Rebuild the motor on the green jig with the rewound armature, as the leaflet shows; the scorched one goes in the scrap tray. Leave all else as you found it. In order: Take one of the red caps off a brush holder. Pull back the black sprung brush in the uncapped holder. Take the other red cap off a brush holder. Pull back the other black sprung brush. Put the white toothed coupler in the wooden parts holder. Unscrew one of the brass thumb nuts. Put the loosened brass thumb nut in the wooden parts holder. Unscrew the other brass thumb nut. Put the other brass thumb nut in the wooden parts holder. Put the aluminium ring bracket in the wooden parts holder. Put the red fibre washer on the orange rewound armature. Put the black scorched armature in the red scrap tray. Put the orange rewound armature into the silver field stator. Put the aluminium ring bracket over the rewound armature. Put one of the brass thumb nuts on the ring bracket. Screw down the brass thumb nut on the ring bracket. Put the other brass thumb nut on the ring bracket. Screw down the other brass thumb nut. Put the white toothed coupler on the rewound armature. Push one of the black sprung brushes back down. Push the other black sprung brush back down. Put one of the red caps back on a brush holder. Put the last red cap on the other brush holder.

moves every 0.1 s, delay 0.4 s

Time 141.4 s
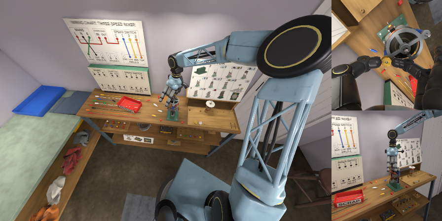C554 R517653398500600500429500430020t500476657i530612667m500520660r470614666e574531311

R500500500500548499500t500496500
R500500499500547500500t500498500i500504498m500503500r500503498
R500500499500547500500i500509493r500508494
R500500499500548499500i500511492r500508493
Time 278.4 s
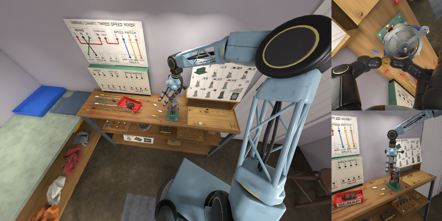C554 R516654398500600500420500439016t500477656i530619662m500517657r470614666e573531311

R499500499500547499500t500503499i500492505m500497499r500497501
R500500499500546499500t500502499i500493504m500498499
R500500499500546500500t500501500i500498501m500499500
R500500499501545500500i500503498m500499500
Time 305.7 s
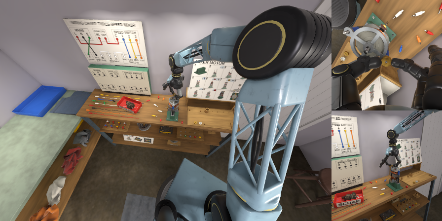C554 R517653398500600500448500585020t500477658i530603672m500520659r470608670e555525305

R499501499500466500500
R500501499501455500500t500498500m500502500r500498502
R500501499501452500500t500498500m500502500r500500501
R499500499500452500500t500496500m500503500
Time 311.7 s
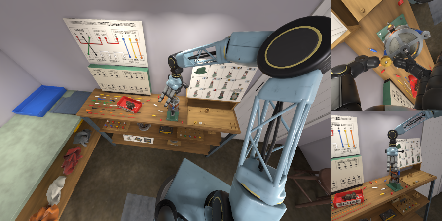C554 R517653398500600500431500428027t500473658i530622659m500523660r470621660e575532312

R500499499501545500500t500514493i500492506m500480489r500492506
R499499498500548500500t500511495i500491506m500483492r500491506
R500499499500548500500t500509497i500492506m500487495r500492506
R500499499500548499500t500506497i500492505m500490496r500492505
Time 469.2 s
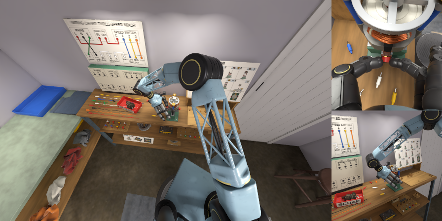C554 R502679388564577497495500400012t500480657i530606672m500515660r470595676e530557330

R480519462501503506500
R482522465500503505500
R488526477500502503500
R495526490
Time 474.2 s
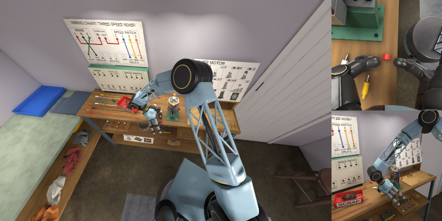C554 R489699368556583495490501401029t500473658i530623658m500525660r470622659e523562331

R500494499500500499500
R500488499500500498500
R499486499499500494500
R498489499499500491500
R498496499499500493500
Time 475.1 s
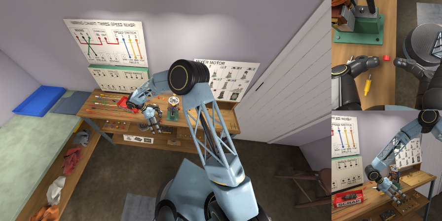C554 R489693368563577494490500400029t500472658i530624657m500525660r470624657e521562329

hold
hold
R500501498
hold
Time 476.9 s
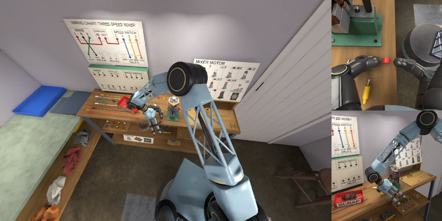C554 R491697368564577491486500401029t500472658i530624657m500525660r470624657e520565331

hold
R500502499
hold
R500502499
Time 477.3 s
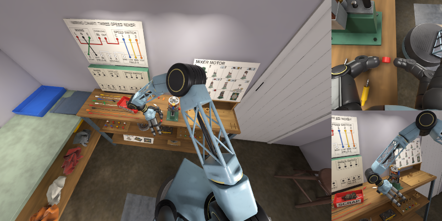C554 R491699368564577491486500401029t500472658i530624657m500525660r470624657e519566332

R500502499
R500502499
R500500499
hold
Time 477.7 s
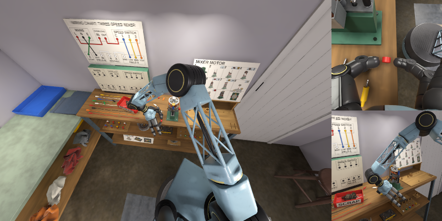C554 R491700368564577491486500401029t500472658i530624657m500525660r470624657e519567332

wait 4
Rt500502500m500498500
Rt500505500m500495500
R499500498m500495500
Rt500504500m500495500
Rt500503500m500495500
Rt500503500m500495500
Rt500503500m500495500
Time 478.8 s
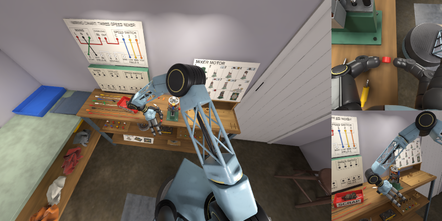C554 R491700368564577491486500401026t500474658i530624657m500523660r470624657e519567332

Rt500500499m500498499
Rt500501498i500496503m500496497r500497503
Rt500503497i500493506m500493495r500493505
Ri500492506r500492506
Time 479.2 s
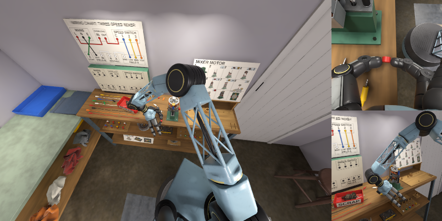C554 R491700368564577491486500401017t500478658i530624657m500518660r470624657e519567332

Rt500505498i500492506m500493497r500492506
Rt500504499i500492506r500492505
Ri500492505r500492505
R500500499t500504499i500492505r500492505
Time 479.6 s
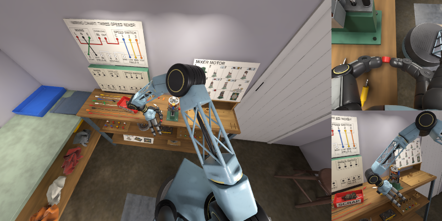C554 R491700368564577491486500401014t500478657i530621660m500516659r470621660e519567332

R500496499i500492505r500494504
R500491499i500492505r500494504
R500485499i500492505r500494504
R500480501501500499500i500492504r500494504
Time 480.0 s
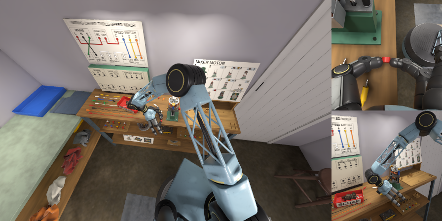C554 R491700368564577491486500401014t500479657i530612667m500516659r470612666e519567332

R501475510500500495500r500493504
R502473520499500491500r500493503
R503479533498499484500
R505486540497498479500
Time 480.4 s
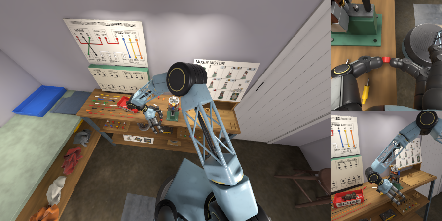C554 R491696368564577491486500401013t500479657i530601673m500516660r470603672e520564331

R505493534497497480500
R506495524499498484500
R509495512500498490500
R510496504
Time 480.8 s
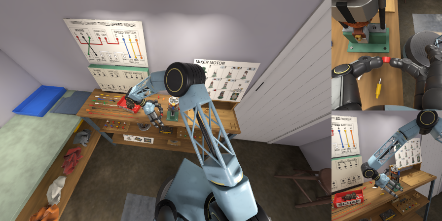C554 R492685377573568491487501401013t500479657i530596676m500516660r470595676e515566330

R508498501
hold
hold
R500500499
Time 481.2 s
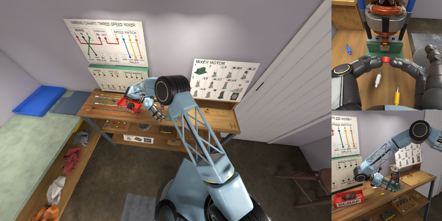C554 R495682387586550491489500401013t500479657i530596676m500516660r470594676e507579332

R501500499
hold
hold
hold
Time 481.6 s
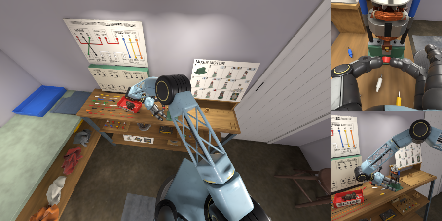C554 R497681388586549491490500401013t500479657i530596676m500516660r470594676e507578332

hold
R506501498500499500500
R511501496499498500500
R512499496499498500500
R507497497
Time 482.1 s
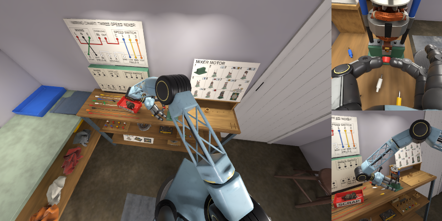C554 R497681388587549492490500400013t500479657i530596676m500516660r470594676e507578332

R503497499
R501498499
R500498499500500501500
R500498499501500503500
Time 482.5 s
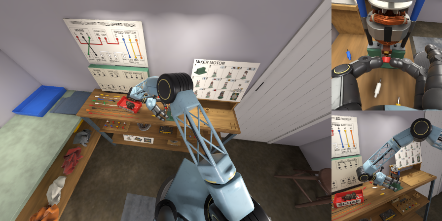C554 R501681387587549493492499400013t500479657i530596676m500516660r470594676e509576332

R500498499501500508500
R501498499501500513500
R502498498502500515500
R502499499502501516500
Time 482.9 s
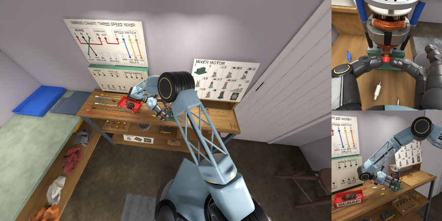C554 R502680387587550493493499400013t500479657i530596676m500516660r470594676e510574332

R500499499502501516500
R501499499501500514500
R501499498501500509500
hold
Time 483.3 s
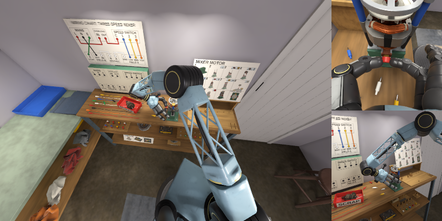C554 R502680387578562495493500400013t500479657i530596676m500516660r470594676e518566331

hold
hold
hold
R500501499
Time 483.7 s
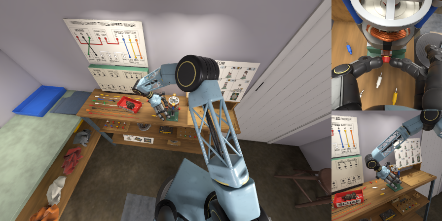C554 R502679387565576496492501400013t500479657i530596676m500516660r470594676e527558329

R501501499
hold
R502500499
hold
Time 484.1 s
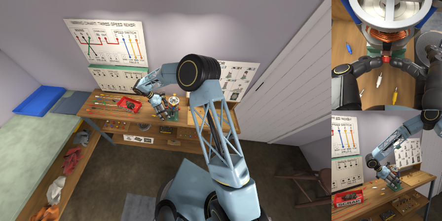C554 R502679387564576495492501400013t500479657i530596676m500516660r470594676e528557329

R502501499
hold
R502501498
hold
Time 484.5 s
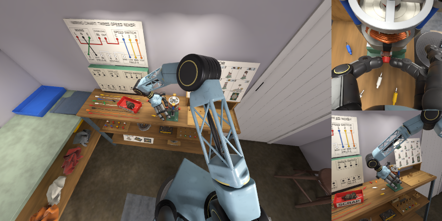C554 R503680387564576495492501400013t500479657i530596676m500516660r470594676e528557329

R502500499
hold
R500500499
hold
Rt500504499i500499501m500492497
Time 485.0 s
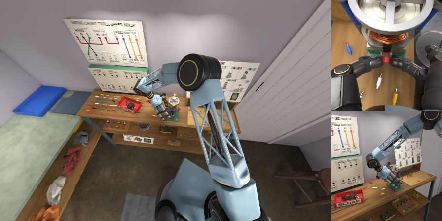C554 R503680387564576495492501400013t500479657i530596676m500516659r470594676e528557329

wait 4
Rt500502499m500496498
Rt500499500m500499500
Rm500501500
Rt500499500
Rt500499500m500501500
Rt500498500i500502499m500502500r500502499
Rt500494500i500506497m500507500r500506498
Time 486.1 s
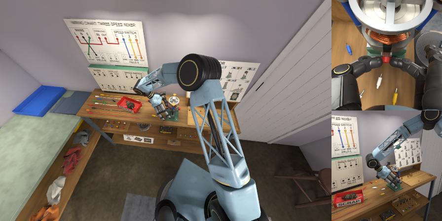C554 R503679387564576495492501400015t500478657i530595677m500517660r470594676e528557329

Rt500490500i500516491m500512500r500515492
R500501498t500489501i500520487m500514500r500517490
Rt500491500i500519487r500516490
Rt500495501i500514490r500513491
Rt500498500i500509493r500510492
Rr500508494
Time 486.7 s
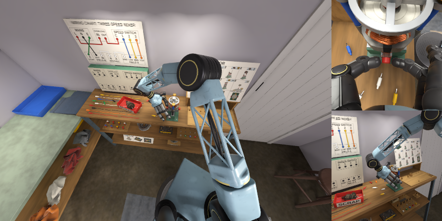C554 R503680387564576495492500400027t500473657i530602673m500523660r470601673e528557329

Ri500502498
R495500500r500502498
R488500500
R479493499500500501500r500502498
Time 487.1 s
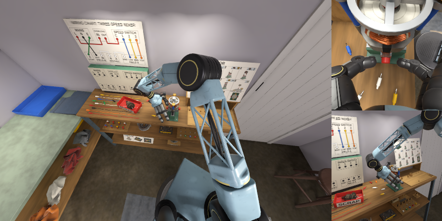C554 R503680387564576495492501400044t500465658i530622659m500533660r470619661e528557329

R472483496500500504500
R469472492501500506500
R470464489501501508500
R470461488501501509500
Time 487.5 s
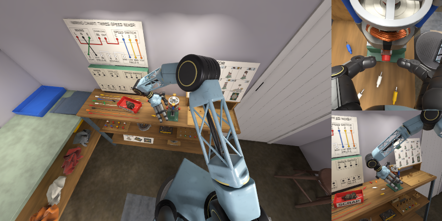C554 R501680387564576495492500400045t500465658i530624657m500533660r470621660e527558329

R472461488501502509500
R476468490500501507500
R482477493500501505500
R490487495500501503500
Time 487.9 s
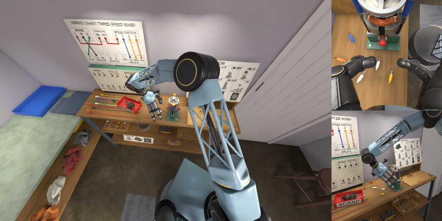C554 R488669385558581496492500400045t500465658i530624657m500533660r470623659e526553325

hold
hold
hold
R499501499
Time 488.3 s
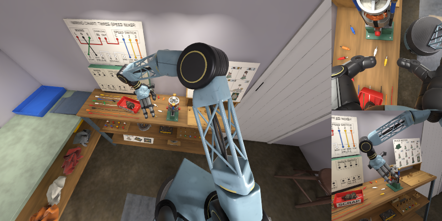C554 R478655381549587496490500400045t500465658i530624657m500533660r470623658e527545320

hold
hold
hold
hold
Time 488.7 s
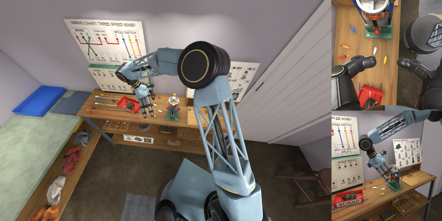C554 R477654380548588495490500401045t500465658i530624657m500533660r470623658e528545319

R500500499
hold
hold
hold
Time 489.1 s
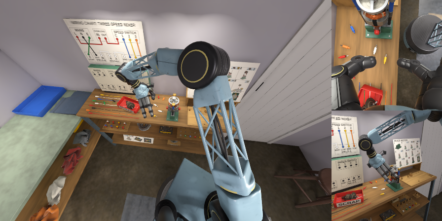C554 R477654380548588495490500401045t500465658i530624657m500533660r470623658e527545319

hold
hold
hold
hold
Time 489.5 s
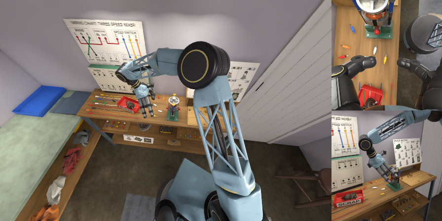C554 R477654380548588495490500401045t500465658i530624657m500533660r470623658e527545319

done
